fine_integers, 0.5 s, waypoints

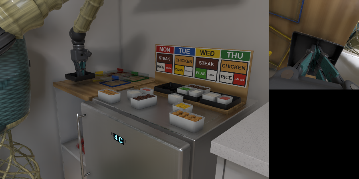R 503 275 53, 1 1 -100, -98 -19 -1, 2. Base. Camera 77 -925 315, 53 80 -27, 83 -56 -1
50285,27538,5330,-24185,19892,-36,155,0,0,0

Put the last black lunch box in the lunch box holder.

60824,15185,9487,-24049,20135,-90,0,5,1,3
